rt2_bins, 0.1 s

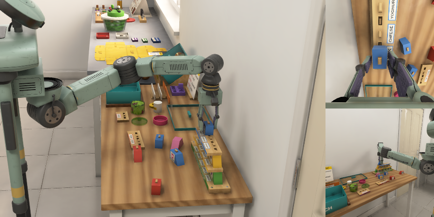R 835 -96 156, 0 0 -100, -99 13 0, 43. Base. Camera 218 -1609 926, 25 88 -40, 96 -26 3

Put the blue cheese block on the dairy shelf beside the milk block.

0 128 128 129 128 128 128 164 128 128 128
